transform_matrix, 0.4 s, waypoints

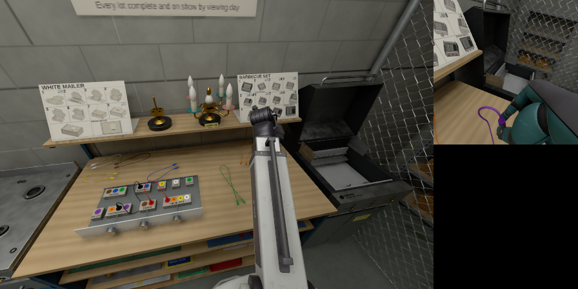R 590 -244 380, 43 -2 -90, -4 -100 0, 0, tips 12 41 123, 16 62 122, 7 34 73, -7 29 64, -17 31 57. Base. Camera 37 151 825, 77 -18 -61, -23 -97 0
matrix: 0.902 -0.044 0.430 0.590 -0.040 -0.999 -0.019 -0.244 0.430 0.000 -0.903 0.380; gripper: 0.000; thumb: 0.012 0.041 0.123; index: 0.016 0.062 0.122; middle: 0.007 0.034 0.073; ring: -0.007 0.029 0.064; little: -0.017 0.031 0.057
base: 0.000 0.000 0.000

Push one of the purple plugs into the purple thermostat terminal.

matrix: 0.866 -0.047 0.497 0.589 -0.038 -0.999 -0.027 -0.244 0.498 0.004 -0.867 0.413; thumb: 0.014 0.048 0.120; index: 0.016 0.056 0.121; middle: 0.007 0.033 0.071; ring: -0.009 0.029 0.063; little: -0.016 0.031 0.058
